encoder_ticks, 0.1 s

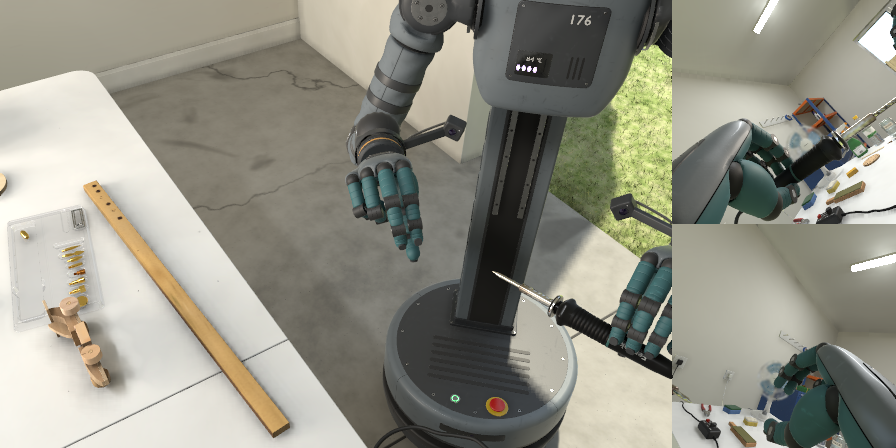R joints 3 18 1 131 22 -32 16, 502 -149 245, 83 35 -43, 49 -8 87, 35, tips 15 18 125, 24 68 126, 6 68 125, -10 40 66, -21 39 60. L joints 53 52 -66 109 144 24 -83, 571 82 221, 78 -37 -50, -42 30 -86, 15, tips 15 -31 124, 21 -61 125, 4 -61 125, -12 -59 122, -28 -57 109. Torso joints 635. Camera 1064 -104 771, -73 -17 -67, -22 98 0
2082,2247,2057,3540,2296,1687,2228,35,15,18,125,24,68,126,6,68,125,-10,40,66,-21,39,60,2650,2642,1302,3293,3688,2324,1104,15,15,-31,124,21,-61,125,4,-61,125,-12,-59,122,-28,-57,109,635

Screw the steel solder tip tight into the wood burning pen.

2198,2196,1989,3535,2144,1513,2194,25,15,25,125,24,65,125,6,66,125,-10,40,66,-21,39,59,2595,2574,1311,3326,3613,2479,1063,1,16,-51,118,20,-50,122,4,-55,123,-12,-57,121,-28,-57,109,636
